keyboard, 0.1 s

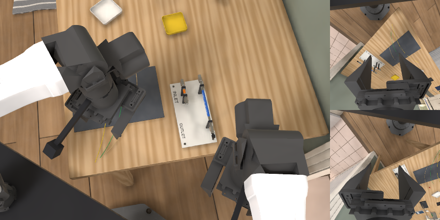R 120 659 42, 4 100 -3, -89 5 45, 75. L -139 659 195, 3 100 3, -88 1 48, 75. Camera 912, -1 94 33, 100 1 0

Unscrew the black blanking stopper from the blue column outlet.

R> x16
